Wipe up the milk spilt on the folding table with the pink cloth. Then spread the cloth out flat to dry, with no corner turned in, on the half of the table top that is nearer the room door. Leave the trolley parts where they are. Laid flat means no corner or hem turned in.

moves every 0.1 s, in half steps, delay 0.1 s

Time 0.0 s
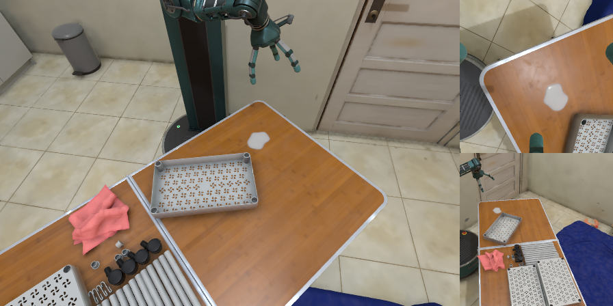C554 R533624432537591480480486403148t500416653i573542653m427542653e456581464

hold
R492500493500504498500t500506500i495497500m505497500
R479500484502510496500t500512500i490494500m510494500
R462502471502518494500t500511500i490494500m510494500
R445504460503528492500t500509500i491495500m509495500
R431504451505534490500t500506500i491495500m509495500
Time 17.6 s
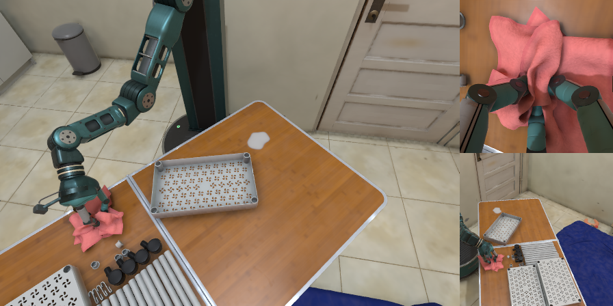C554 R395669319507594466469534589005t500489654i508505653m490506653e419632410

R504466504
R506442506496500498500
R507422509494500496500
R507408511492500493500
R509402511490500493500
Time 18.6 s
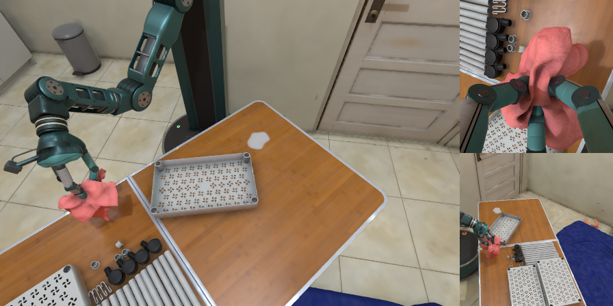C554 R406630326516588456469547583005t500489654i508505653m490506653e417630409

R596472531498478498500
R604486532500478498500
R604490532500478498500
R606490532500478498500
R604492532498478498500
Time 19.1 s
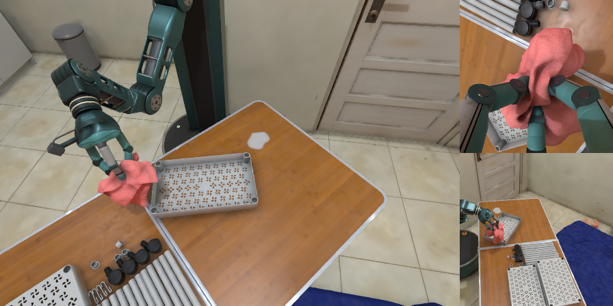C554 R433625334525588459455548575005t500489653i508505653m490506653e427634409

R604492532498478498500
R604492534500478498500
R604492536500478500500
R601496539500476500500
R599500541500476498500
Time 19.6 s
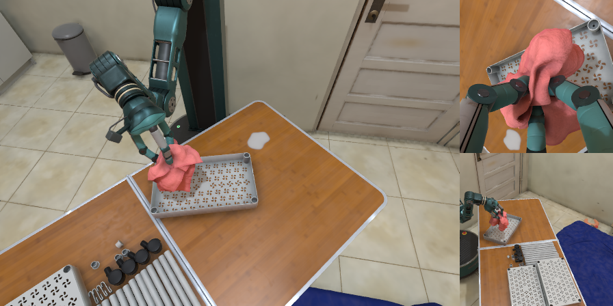C554 R463623345534587464440549563005t500489653i508505653m490506653e438638409

R595502541500476498500
R593502543500476500500
R591504545500474500500
R589506547500472500500
R587508548502472500500
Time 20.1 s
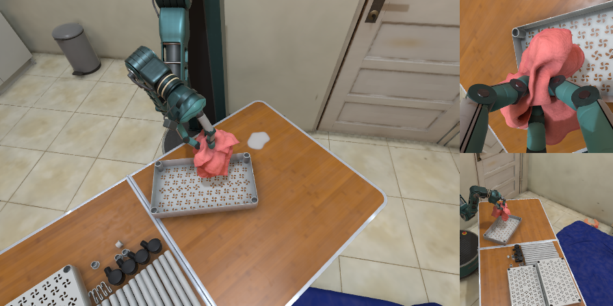C554 R485624355540587472428549549005t500489653i508504653m490506653e450641410

R585510550502474500500
R584512552502474500500
R584512552500474500500
R584512552500474500500
R584512552500474502500
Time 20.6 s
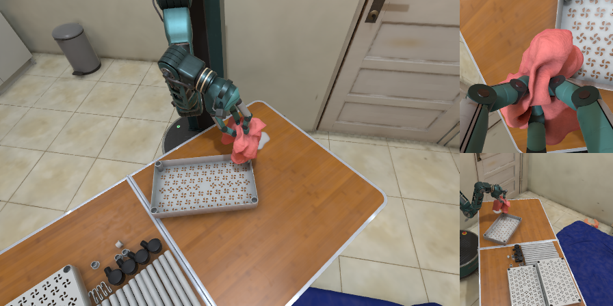C554 R507627369545588482418548531005t500489653i508504653m490506653e461644414

R584512552502474502500
R579510548502474500500
R569510543500478500500
R552508532500484500500
R534504523502490500500
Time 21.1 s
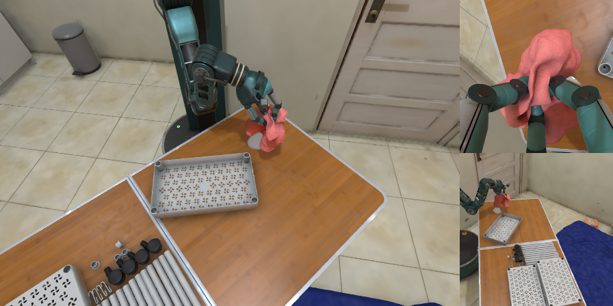C554 R526630381546588492413547514005t500489653i508504653m490506653e472645418

R517502511500494498500
hold
hold
R498498498
hold
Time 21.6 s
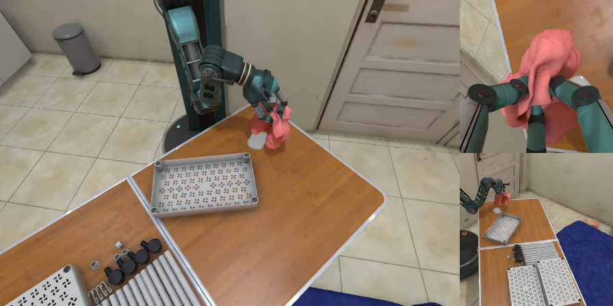C554 R528630383547588493413547512005t500489653i508504653m490506653e473645419

hold
hold
hold
hold
hold
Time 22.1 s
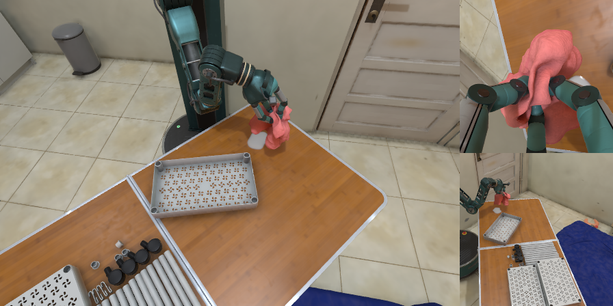C554 R528630383547588493413548512005t500489653i508504653m490506653e473645419

hold
R497510512500500502500
R492524522
R488536533502500502500
R485542539
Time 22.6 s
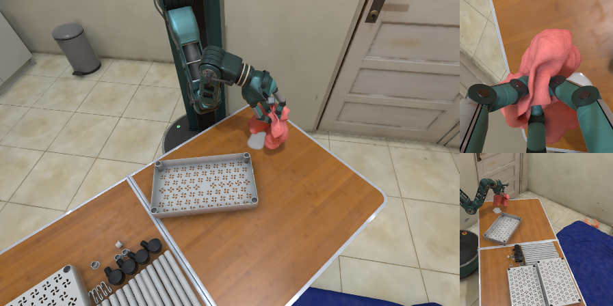C554 R527634386546589494412546512005t500489653i508504653m490506653e471648423

R481546541500498502500
R479548539500498502500
R477548536
R475550534502500504500
R478554526
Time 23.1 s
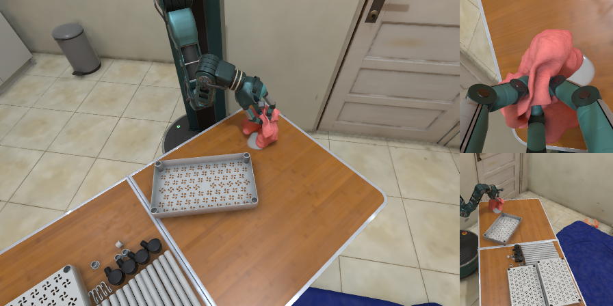C554 R521647396544589494411545512005t500489653i508504653m490506653e464656438

R481556517
R488560503502498502500
R497558492
R503554484500500502500
R505550482
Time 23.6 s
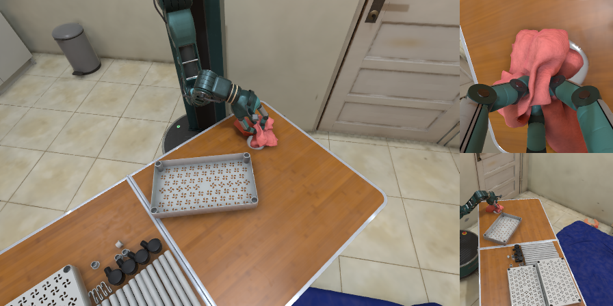C554 R519662397543590495411543511005t500489653i508504653m490506653e459660448

R507542482500500502500
R507534484
R509520485
R513508487500500502500
R522504496
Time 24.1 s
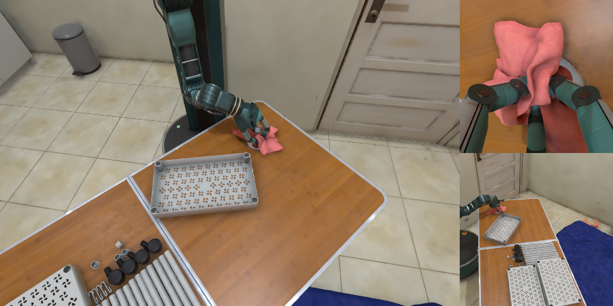C554 R521668393542591495410542511004t500489653i508504653m490506653e460660448

R529504510
R520504532
R505504546
R479502541
R456502525
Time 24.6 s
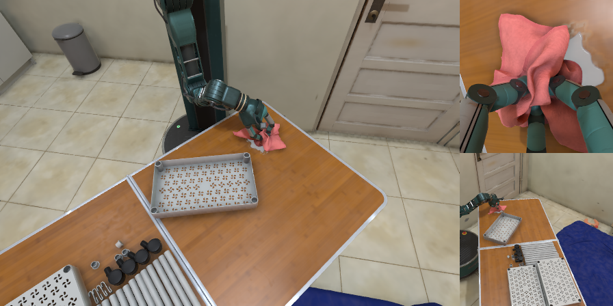C554 R523669400542591495410542511004t500489653i508504653m490506653e459661453

R446502500
R449502478
R465500457
R486500447
R510502447
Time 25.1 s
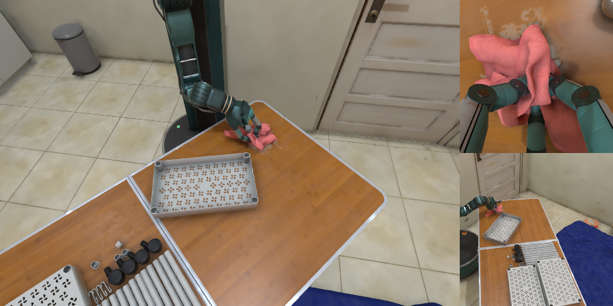C554 R513669392542591495410542511004t500489653i508504653m490506653e457661450

R531502454
R548502471
R555502492
R553500518
R543500537
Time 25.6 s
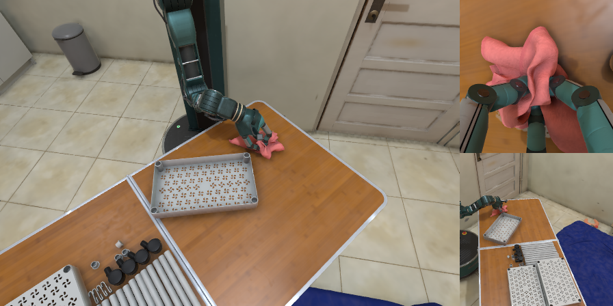C554 R524669388541591495410542511004t500489653i508504653m490506653e462659444

R522502552
R500500556
R476500548
R459500537
R447500514
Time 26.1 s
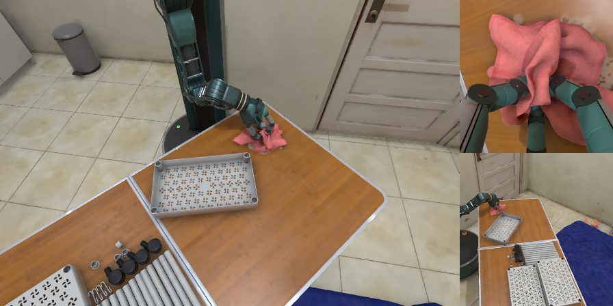C554 R522669400542591495410542511004t500489653i508504653m490506653e458661454

R444500492
R456500467
R471502452
R494502445
R516500447
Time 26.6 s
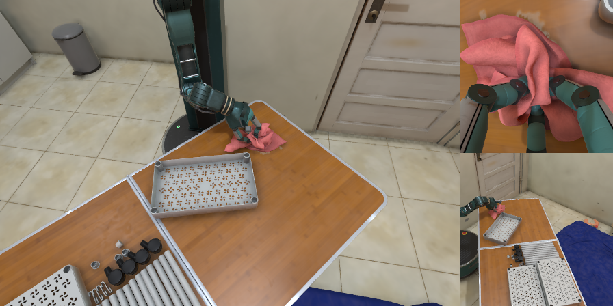C554 R513669392542591495410542511004t500489653i508504653m490506653e457661450

R537500461
R552502478
R554502502
R550500524
R535500543
